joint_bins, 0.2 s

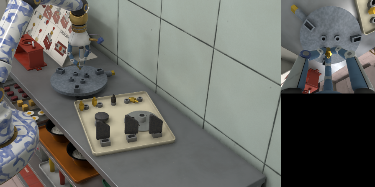R joints -25 43 -6 77 5 60 -165, 574 201 108, -1 0 -100, -100 -5 1, 12, tips 0 -13 146, 12 8 146, -12 7 146. Torso joints 527. Base. Camera -469 -1195 1040, 60 60 -53, 72 -69 4

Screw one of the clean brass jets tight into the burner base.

123 133 133 122 124 129 125 0 128 128 128 128 128 128 128 128 128 128 128 128 128
